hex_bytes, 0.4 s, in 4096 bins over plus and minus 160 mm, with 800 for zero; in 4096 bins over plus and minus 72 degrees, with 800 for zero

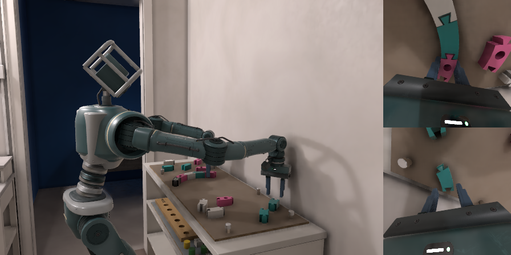R 345 441 1196, 0 100 0, -86 0 51, 44. L 93 482 1596, 1 100 0, 14 0 99, 32. Base. Camera 512, 0 14 99, 100 0 0

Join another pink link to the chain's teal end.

8008008008008008009A37FE80181C800800800997800800800
